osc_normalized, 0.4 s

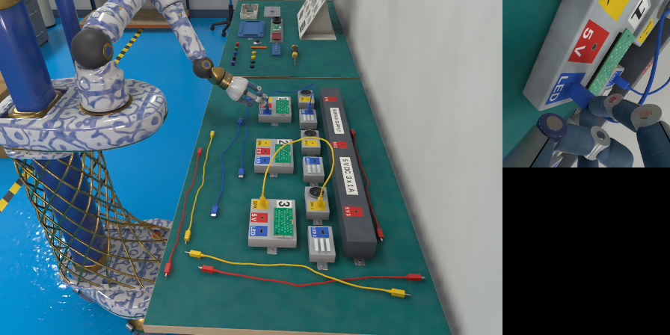R 536 225 62, 82 5 -58, 58 -1 82, 17, tips 0 28 102, 5 9 145, -9 8 147. Base. Camera 583 -1094 780, -6 79 -61, 100 6 -2

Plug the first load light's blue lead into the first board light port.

[0.000, 0.000, 0.000, 0.000, 0.000, 0.000, 0.74, 0.000, 0.000, 0.000, 0.122, 0.080, 0.054, -0.141, 0.091, 0.064, 0.000, 0.000, 0.000]
